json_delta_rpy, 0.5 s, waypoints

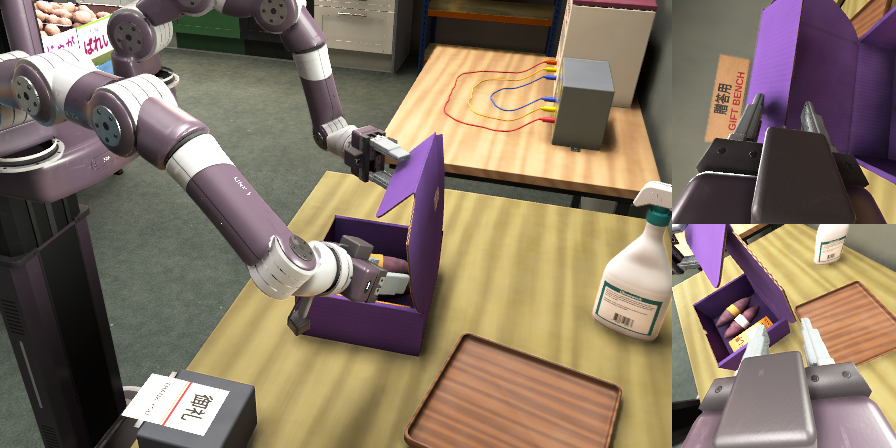R 678 -194 1106, 40 77 -50, 89 -46 0, 48. L 631 106 1124, 79 -61 1, 1 0 -100, 55. Base. Camera 833 -945 1659, -25 82 -52, 95 30 2

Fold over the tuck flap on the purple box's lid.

{"right": {"position": {"x": 0.2, "y": -0.1, "z": 0.0}}, "left": {"position": {"x": -1.3, "y": -0.3, "z": 1.8}, "rotation": {"roll": 0.1, "pitch": 0.6, "yaw": 0.1}}, "base": {"forward": 0.2, "left": -0.2, "turn_left": 0.0}}
